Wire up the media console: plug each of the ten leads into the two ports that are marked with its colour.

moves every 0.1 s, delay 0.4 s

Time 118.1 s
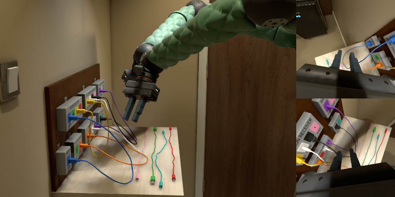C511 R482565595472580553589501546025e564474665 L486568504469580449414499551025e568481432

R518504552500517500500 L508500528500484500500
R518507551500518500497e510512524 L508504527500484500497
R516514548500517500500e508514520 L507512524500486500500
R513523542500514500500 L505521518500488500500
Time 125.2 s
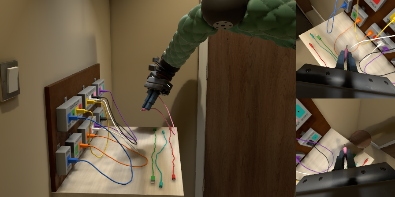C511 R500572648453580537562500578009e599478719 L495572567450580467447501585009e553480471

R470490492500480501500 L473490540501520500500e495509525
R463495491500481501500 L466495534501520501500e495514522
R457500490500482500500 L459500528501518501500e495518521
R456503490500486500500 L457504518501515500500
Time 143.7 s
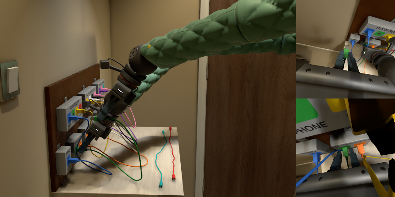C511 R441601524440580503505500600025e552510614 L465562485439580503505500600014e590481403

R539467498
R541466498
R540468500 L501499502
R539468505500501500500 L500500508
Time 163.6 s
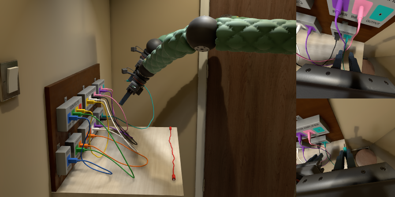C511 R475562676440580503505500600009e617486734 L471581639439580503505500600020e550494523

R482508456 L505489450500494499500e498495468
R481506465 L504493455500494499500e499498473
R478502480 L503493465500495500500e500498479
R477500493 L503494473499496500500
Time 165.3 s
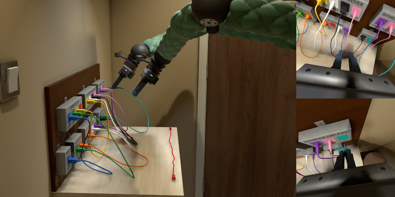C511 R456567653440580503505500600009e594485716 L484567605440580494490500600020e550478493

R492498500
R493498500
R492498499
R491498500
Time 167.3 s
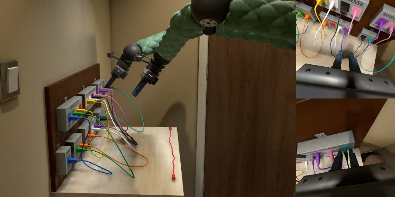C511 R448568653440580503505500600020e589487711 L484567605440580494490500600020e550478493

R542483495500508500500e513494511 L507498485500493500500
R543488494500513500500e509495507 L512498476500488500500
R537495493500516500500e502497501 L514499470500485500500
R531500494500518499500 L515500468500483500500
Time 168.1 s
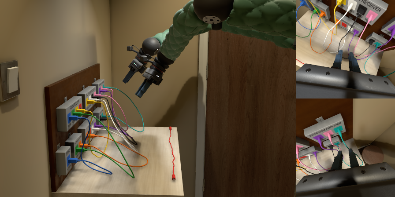C511 R474560651442580518529500596020e599480720 L491567592443580481468500595020e551477488

R527502494500518500500 L517499468500483500500e500504492
R527502494500518500500 L517499467500483499500
R527503495501518499500e487500488 L516499468499483499500
R527503495501519499500 L516499468499483500500
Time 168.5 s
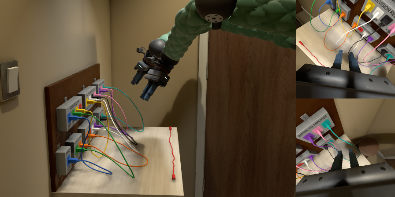C511 R486562649449580533555501583020e598480718 L497568579449580467445499584020e552476482

R527502494500519500500 L517499468500483500500
R527502494500518500500 L517499468500483500500e501506487
R528502494500518499500 L517499468500483500500e501506488
R528503494500519499503 L517499468500482500503e502506485
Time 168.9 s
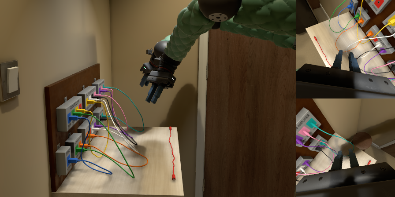C511 R496564648459580544573500568020e596479716 L503568567458580456428500569020e553476477

R527503494500519500500 L517500468500483500500
R528504494500519500500 L517500467500483500500
R528505494500518500500 L517502468500483500500
R528509494500519500500 L517506467500482500500e503511482
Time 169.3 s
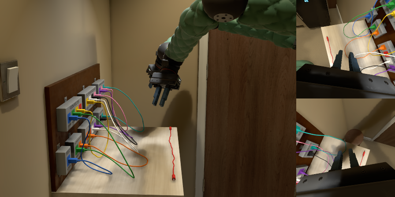C511 R507565646473580553589500545020e593479713 L510568553470580447413500549020e554476469

R527516495500519499500 L517512467500483499500e503513482
R526524497500518499500 L516520468500484499500
R519535500500512500500e489520492 L511534475500488500500
R511544503500506500500 L506543483500494500500
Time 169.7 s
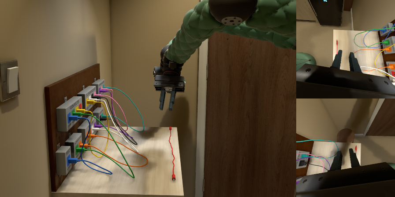C511 R520569643490580559599501515023e590483711 L518570538487580441402499521023e557479456

R504543507 L502543487500498500500
R503538511500501500500 L501538487e496525502
R503528514 L501528485e499515498
R502518515 L501518483
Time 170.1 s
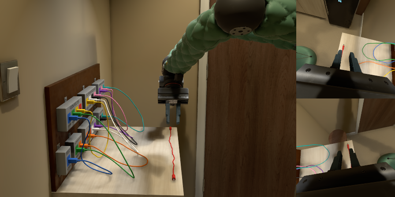C511 R528581643502580560600500497023e588488711 L523581528497580440400500505023e558485450

R502512513 L501513484
R501506508 L501507489
R501503504 L501504494
hold
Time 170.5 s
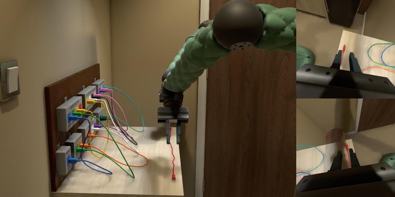C511 R528598649503580560600500495023e588497712 L523597521498580440400500504023e558494447

hold
hold
R501498499 L501499499
hold
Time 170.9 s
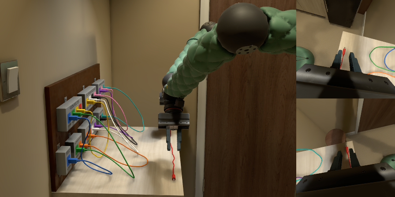C511 R529600652503580560600500495023e590498714 L523600518498580440400500504023e559496445

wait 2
R501503501 L501503497
R502509504 L501508494
R502517509 L501517489
R502524512 L500525487
R502529511 L500530488e498519502
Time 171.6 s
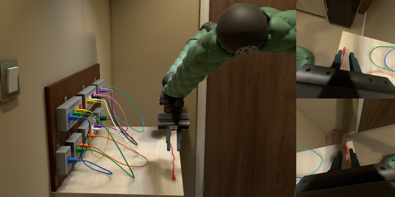C511 R529600652503580560600500495023e590498714 L523600518498580440400500504023e559496445

R501530508 L501530491500501500500
R502526504 L501526495
R502521500 L502523498
R501514499 L501515500
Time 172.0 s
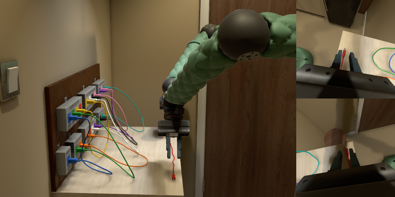C511 R529607656503580560600500495023e590502715 L523607514498580440400500504023e559500443

R501509499 L501509500e496509510
hold
hold
R501499499
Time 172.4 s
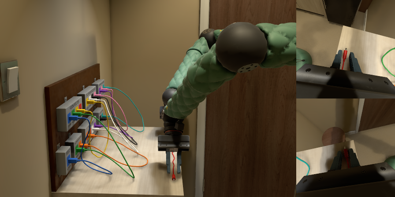C511 R529620658503580560600500495023e589509713 L522620512497580440400500504023e559508444

R500499499500500500477 L501499499500500500477
hold
hold
R501499499
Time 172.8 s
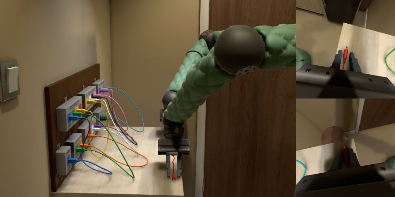C511 R529622658503580560600500495023e589509713 L523622513497580440400500504023e558508445

hold
hold
R501492499 L501492499
R501483498 L501483500
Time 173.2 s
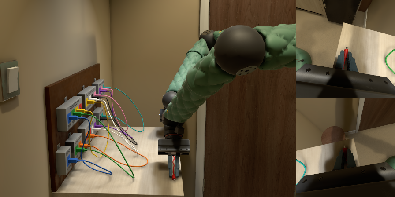C511 R529622658503580560600500495010e589509713 L523622513497580440400500504010e558508445

R501469497e499486499 L501469501e499499502
R501458497 L502459501e501479499
R500450496 L501452501501501500500
R500451493500498500500 L499451503500502500500
R496455485501493500500 L494455504500507500500e502477501
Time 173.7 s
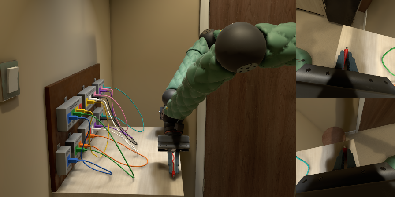C511 R529616658503580560600500496010e590506714 L522615513497580439400500505010e559506443

R490461475501488500500 L488459507500512500500e501477504
R486471467501484499500 L483468507500515500500e500481506
R484482464500482500500 L482479507500517500500
R484488462500481500500e480491477 L481484508500519500500
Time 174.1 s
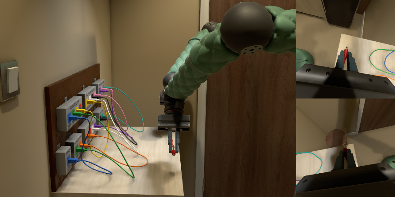C511 R528596654499580560600501500010e592496716 L521595515494580440400500510010e561492441

R484489462500480500500e480493476 L481485509500519500500
R485489462500480500500e481493476 L482485509500519501500
R485489463500480500500 L482485509500519501500
R485489462500480501500 L481485509500519500500
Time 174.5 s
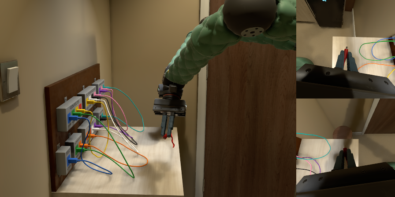C511 R521587640485580558597500526010e586490708 L513585518480580443406500534010e562484442

R485490462500481501500 L481486509500518500500
R485490463500481500500 L481486509500518500500e501494501
R484489462499480500500 L481485509500519500500e502493500
R484489462499480500500 L482485509501519500500e502495499
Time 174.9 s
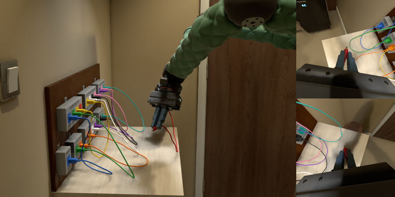C511 R515583625470580552586500550010e581486702 L506580522466580450418500557010e563480442

R485489462500480500500 L482485510501518501500
R485490462500481500500 L482485510500518501500
R484492463500481501500 L481487510500519500500
R481494464499480501500e489500481 L479487510500519500500e501500498
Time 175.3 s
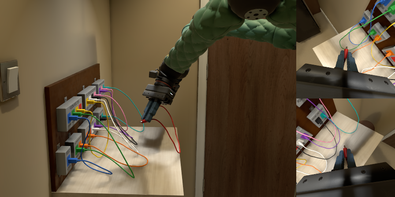C511 R508580609456580541568500573010e576484694 L497574526454580461436501577010e564476441

R477498465499480500500 L478487511500519500500
R471506467500481500500 L475489512500519500500
R464515471500483500500 L471492513501519500500e496506504
R460524479499486500500 L470496512501516501500e494507508
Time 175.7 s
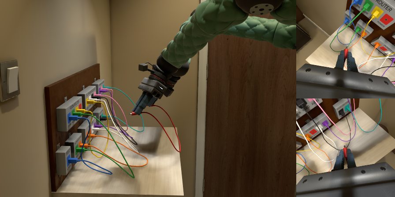C511 R501576593446580527544500590010e572481687 L488569530445580476460500592010e566473438

R458529488499490501500 L473499511500512501500
R459534494500493501500 L475502510500510500500
R461534497500494501500 L476502509500508500500
R463530498499495500500 L476502508500507501500e489511517
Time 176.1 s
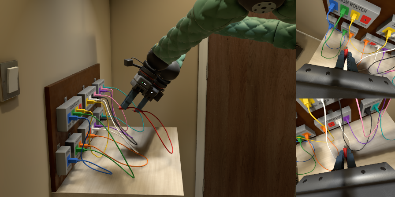C511 R486581579441580512519499598010e567483679 L476565535441580492487500599010e567472437

R464524499499497500500 L476500508500506501500
R469513499500499501500 L476499506
R472505499 L476499503500501500500
R480500499 L481498502
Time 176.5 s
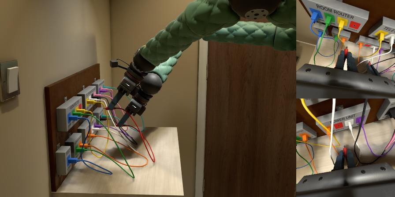C511 R466597575440580504507500600010e561496669 L463567539440580501502500600010e564476442

R486499500500500500500e494509483 L487497501
R494498501 L494498500
hold
hold
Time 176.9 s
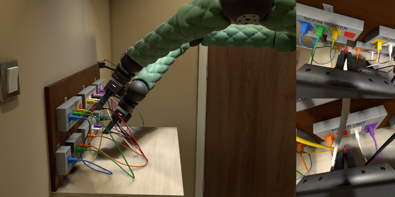C511 R455601574440580503505500600010e559500664 L453567541440580503506500600010e562478445

hold
hold
hold
hold
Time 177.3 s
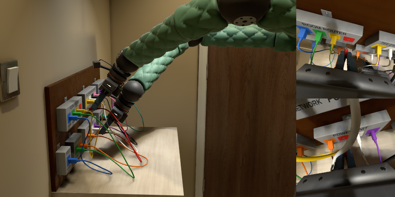C511 R452601574440580503505500600010e558500661 L450567541440580503506500600010e561479447

L501498502
R501499502
L502498502
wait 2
R502498500
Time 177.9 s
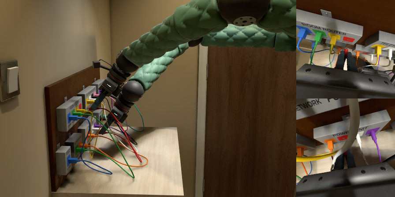C511 R452601574440580503505500600010e558500661 L450567541440580503505500600010e560479447

R499498500 L498499501
R493498501 L493499501e493508514
R489498502 L490499501
R488498502 L488498502
R489498501 L489497501
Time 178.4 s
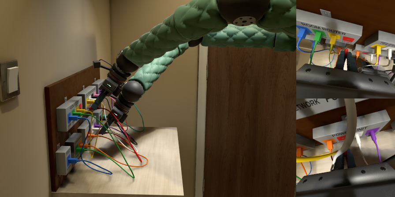C511 R452601574440580503505500600010e558501661 L450567541440580503505500600010e560479448

R492498501 L492498501
R494498501 L494498501
R494498501 L494498501
R493498501 L493498501
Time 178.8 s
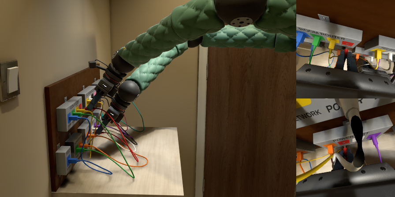C511 R446601575440580503505500600010e557502658 L445568542440580503506500600010e559480451

R492499501 L493498501
R492499501 L493498501
R493498501 L494498501
L493498501
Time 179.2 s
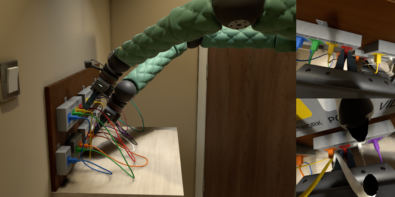C511 R444601575440580504506500600010e557503657 L442567542441580503506500600010e558481452

hold
hold
R498499501 L497498501e497504507
R501499501499500501511 L501499501501500503511e498502505
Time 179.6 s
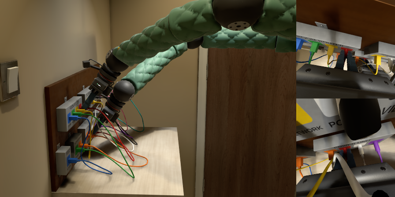C511 R443601575440580504506499600010e556503656 L442567542441581503505500600010e558482453

R502499500 Le498505504
hold
R502498500 L501498501
R504495501
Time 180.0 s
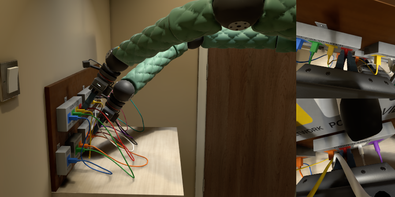C511 R443601575440580504505499600010e556504656 L442567542441581503505500600010e558481454

R508492501 L506494500
R514488500 L508494500
R523481499 L512493500
R531474499 L515491499
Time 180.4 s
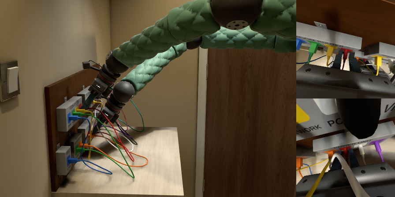C511 R443602575440580503506500600021e557503657 L441568542440580503505500600021e558481453

R536470499e506482513 L517490499
R538468498e506479511 L518489499
R538469498 L518489500
R538469497 L519490500
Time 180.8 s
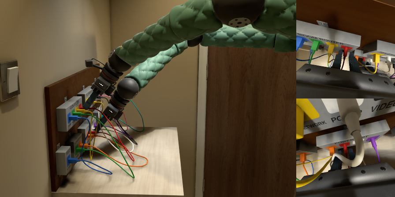C511 R450596575440580503506500600021e559497663 L445566542439579504505500600021e560478450

R537467498 L522490499e502497497
R535465498 L526489498e504494495
R530460499 L536487498e507492490
R524458500500500500503 L546487498499500499503
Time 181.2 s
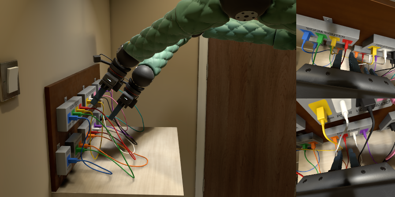C511 R466583574440580503505500600021e563485671 L452562541439579504505500600021e562475445

R521458507500500501500 L550485496500500500500
R520462515500500502506 L549485494500500502508e512494481
R521466527501500504500 L544484492500500504500e513493482
R524474537501500505506 L537485492500500505507e512496483
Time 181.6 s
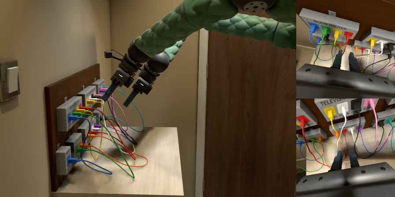C511 R480567573440580503505500600021e569475677 L465557540439579503505500600021e568469438

R526481544500500506500 L530485491500500506500e511499484
R526484546500500506506 L524485491500500506506e509501486
R525486546500500506500 L522486490500500506500e509501486
R524487542501500506505 L521486490501500506504e509501487
